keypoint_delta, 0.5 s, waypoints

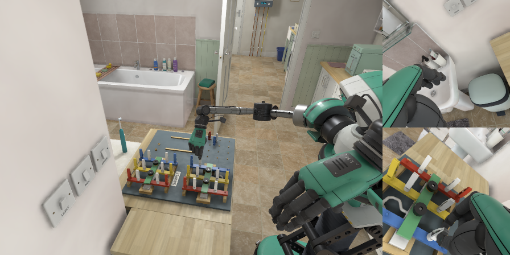R 48 722 885, -1 100 -1, -24 -1 -97, 0, tips 15 37 124, 16 58 125, 6 45 64, -10 42 56, -22 41 51. L 210 349 276, 0 100 0, 100 0 9, 96, tips 15 12 123, 21 -106 124, 4 -106 125, -13 -107 122, -28 -104 102. Base. Camera 831, 0 53 85, 100 -1 0

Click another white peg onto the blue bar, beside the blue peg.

R500509500500499501500499501t502517494i503485494m500500500r499501500l501499500 L500500500 B500500500
